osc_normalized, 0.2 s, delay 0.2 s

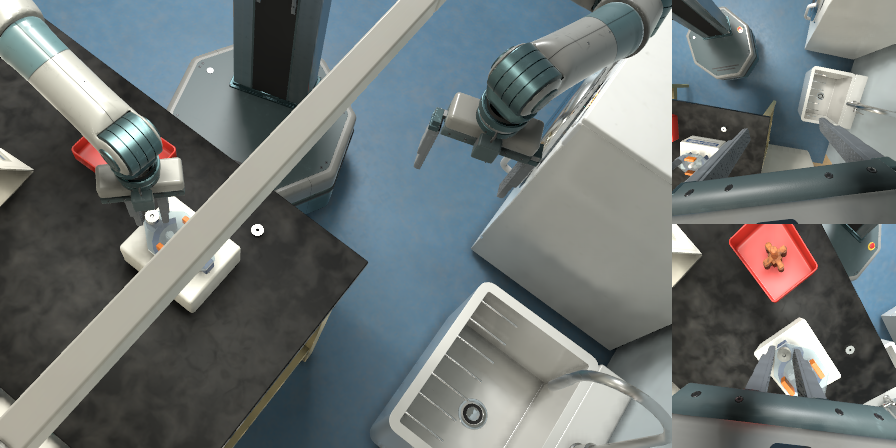R 668 18 130, 0 0 -100, -47 88 0, 33. L 503 488 335, 1 0 -100, 0 100 0, 128. Camera 1070 331 1282, -40 0 -92, -30 94 13

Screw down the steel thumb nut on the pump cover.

[-0.002, -0.002, 0.001, 0.000, 0.002, -0.302, 0.78, 0.000, 0.000, 0.000, 0.000, 0.000, 0.000, -1.00]
